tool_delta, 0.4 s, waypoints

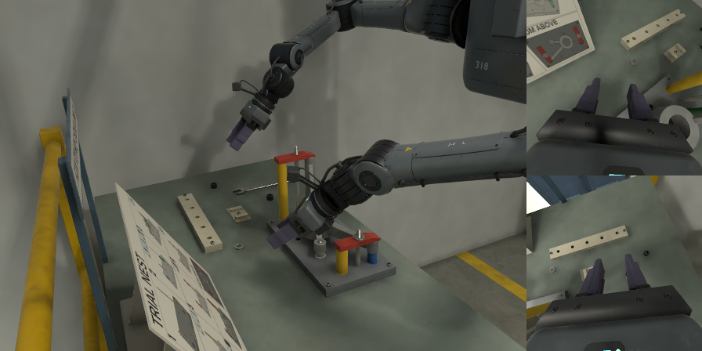R -109 410 1182, -65 74 -17, -26 0 97, 38. L 4 491 806, -69 67 28, 38 0 92, 49. Camera 587, -3 40 92, 100 6 0

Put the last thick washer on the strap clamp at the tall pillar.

R500500500500500500500 L539556621500501500500
